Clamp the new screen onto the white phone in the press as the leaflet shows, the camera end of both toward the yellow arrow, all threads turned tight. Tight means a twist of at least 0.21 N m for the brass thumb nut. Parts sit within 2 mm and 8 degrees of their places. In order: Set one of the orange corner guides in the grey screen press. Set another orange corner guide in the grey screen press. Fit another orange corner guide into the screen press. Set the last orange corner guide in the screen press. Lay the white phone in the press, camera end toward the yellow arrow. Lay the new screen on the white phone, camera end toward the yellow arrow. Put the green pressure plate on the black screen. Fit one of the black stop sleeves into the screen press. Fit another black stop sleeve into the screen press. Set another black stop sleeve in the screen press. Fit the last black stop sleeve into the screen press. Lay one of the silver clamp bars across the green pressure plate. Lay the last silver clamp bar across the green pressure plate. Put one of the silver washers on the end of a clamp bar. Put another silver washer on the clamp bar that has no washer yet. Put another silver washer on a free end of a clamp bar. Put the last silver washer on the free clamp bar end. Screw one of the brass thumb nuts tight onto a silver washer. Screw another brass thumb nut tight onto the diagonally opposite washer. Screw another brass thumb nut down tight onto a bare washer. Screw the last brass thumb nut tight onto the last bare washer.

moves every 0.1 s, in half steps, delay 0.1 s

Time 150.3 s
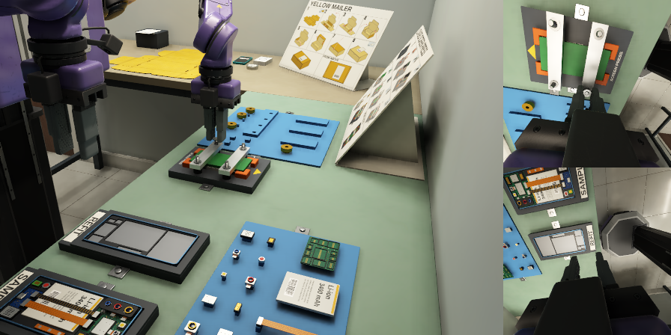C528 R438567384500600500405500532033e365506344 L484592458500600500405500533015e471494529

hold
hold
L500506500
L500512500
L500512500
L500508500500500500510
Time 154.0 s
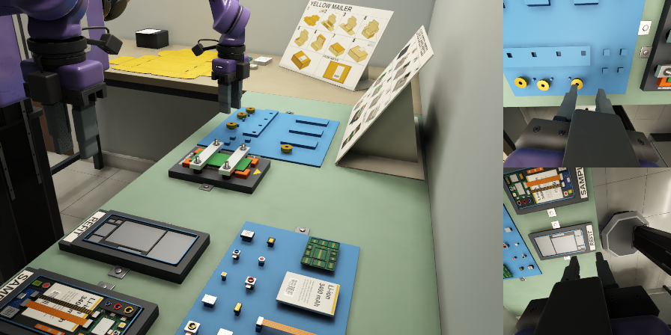C528 R438567384500600500405500532033e365506344 L490589500500600499454499411037e457478552

L502540523
L501522508
hold
hold
hold
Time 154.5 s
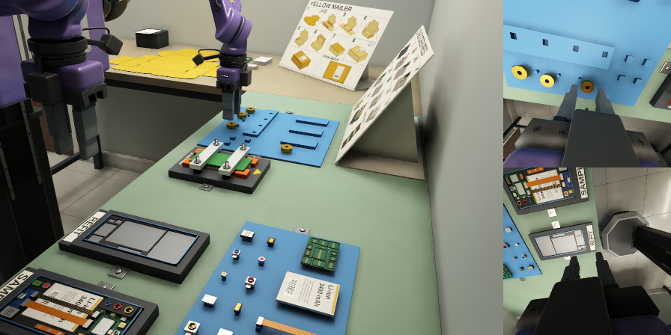C528 R438567384500600500405500532033e365506344 L490595504500600500468500405037e458479551

hold
L500514500
L499528498
L499536498
L500532500
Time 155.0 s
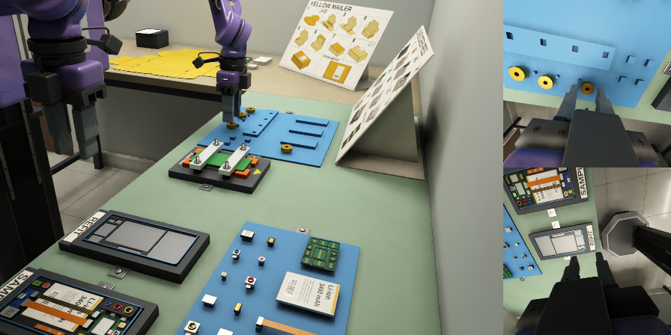C528 R438567384500600500405500532033e365506344 L490598504500600501467500405037e459480550

L500522500
hold
hold
L498500501499500498463
hold
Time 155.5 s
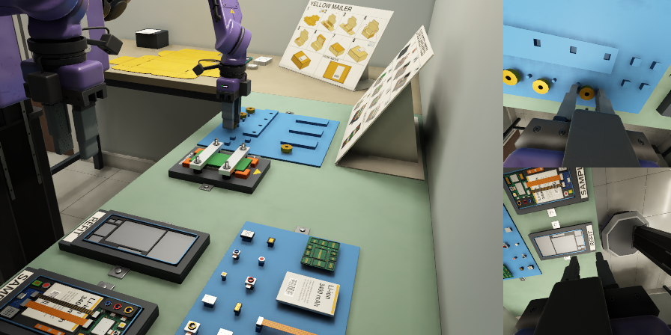C528 R438567384500600500405500532033e365506344 L490601504500600500467500405037e461481548

hold
hold
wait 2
L500474500
L501448497500496500500
L503426486500482500500e466468517
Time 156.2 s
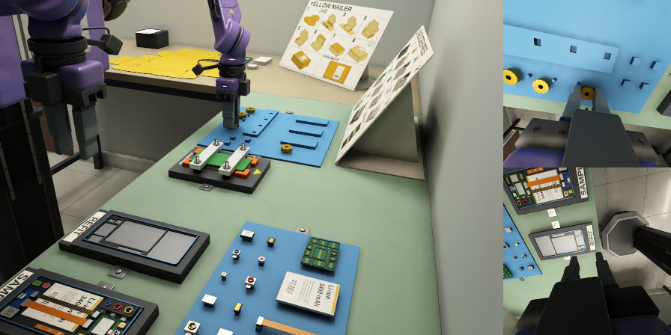C528 R438567384500600500405500532033e365506344 L490601504500600500467500405025e460481548

L505424468500462500500
L510444443501428502500
L514468418501398502500
L516488400500376500500e498478375
L517496393499368498500
